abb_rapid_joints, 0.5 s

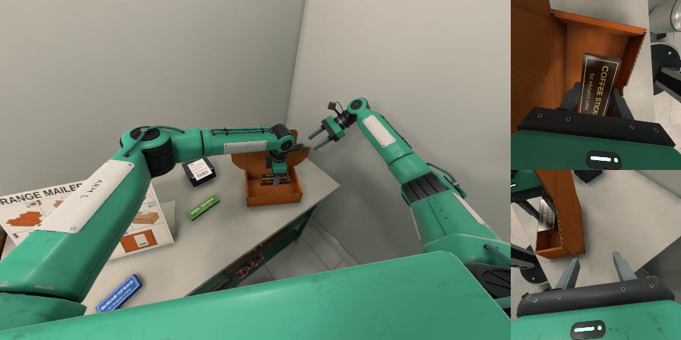R joints 52 45 -37 65 100 -91 -78, 690 -365 175, 3 70 -71, 100 -5 -1, 62. L joints 84 -6 -100 71 87 -79 -16, 562 -163 114, 0 1 -100, -100 7 0, 54. Torso joints 744. Base. Head -9 49. Camera 134 -15 673, 65 -10 -75, -15 -99 0
T_ROB_R: MoveAbsJ [52.5,44.7,-36.6,64.8,99.8,-91.3,-77.7], vmax, fine, tool0;
T_ROB_R: g_MoveTo 61.7;
T_ROB_L: MoveAbsJ [83.8,-6.0,-100.4,71.4,86.8,-79.1,-15.5], vmax, fine, tool0;
T_ROB_L: g_MoveTo 53.6;
Set_torso [744.5];
Set_base [0.0,0.0,0.0];
Set_head [-8.7,48.6];

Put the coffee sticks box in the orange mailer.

T_ROB_L: MoveAbsJ [79.3,-7.2,-102.0,66.9,84.0,-76.0,-17.3], vmax, fine, tool0;
T_ROB_L: g_MoveTo 43.9;
